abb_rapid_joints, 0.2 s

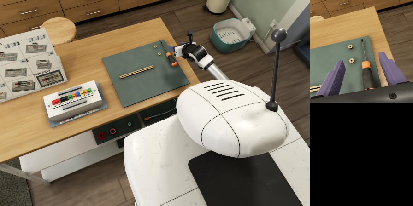R joints 98 78 -87 117 -118 48 24, 753 -275 157, 79 1 -61, 1 -100 0, 60. Torso joints 644. Base. Camera 74 230 1118, 38 -24 -89, -40 -91 8
MoveAbsJ [98.1,78.0,-87.5,117.0,-118.2,47.9,23.6], vmax, fine, tool0;
g_MoveTo 60.2;
Set_torso [643.9];
Set_base [0.0,0.0,0.0];

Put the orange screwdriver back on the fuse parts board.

Stop;
